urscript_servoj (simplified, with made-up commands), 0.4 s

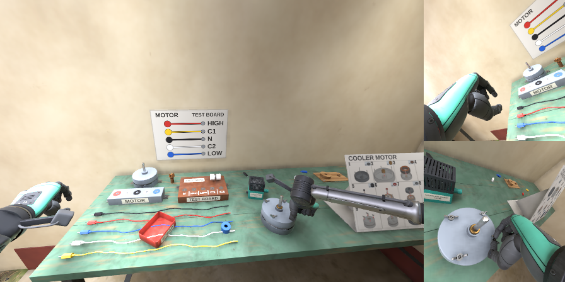R joints 95 63 -107 100 49 -75 102, 537 -366 886, 0 3 -100, 61 -79 -2, 1, tips 17 35 107, 19 56 108, 7 44 64, -10 42 57, -21 41 52. L joints -4 49 13 130 12 -58 43, 516 378 1030, 55 14 -82, -79 -21 -57, 9, tips 15 -29 125, 15 -63 125, 6 -44 74, -10 -40 66, -21 -39 60. Torso joints 274. Base. Camera 137 -9 1367, 92 -9 -37, -9 -100 1
right: servoj([1.6540, 1.0941, -1.8748, 1.7491, 0.8576, -1.3080, 1.7717])
right: rq_move(254)
right: set_thumb([0.017, 0.035, 0.107])
right: set_index([0.019, 0.056, 0.108])
right: set_middle([0.007, 0.044, 0.064])
right: set_ring([-0.010, 0.042, 0.057])
right: set_little([-0.021, 0.041, 0.052])
left: servoj([-0.0690, 0.8628, 0.2245, 2.2746, 0.2134, -1.0128, 0.7531])
left: rq_move(231)
left: set_thumb([0.015, -0.029, 0.125])
left: set_index([0.015, -0.063, 0.125])
left: set_middle([0.006, -0.044, 0.074])
left: set_ring([-0.010, -0.040, 0.066])
left: set_little([-0.021, -0.039, 0.060])
set_torso([0.274])
set_base([0.000, 0.000, 0.0000])

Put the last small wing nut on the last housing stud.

right: servoj([1.6479, 1.0913, -1.8758, 1.7437, 0.8536, -1.3024, 1.7748])
right: rq_move(255)
right: set_thumb([0.017, 0.038, 0.105])
right: set_index([0.020, 0.051, 0.105])
right: set_middle([0.007, 0.045, 0.064])
right: set_little([-0.021, 0.040, 0.053])
left: rq_move(230)
left: set_middle([0.006, -0.043, 0.074])
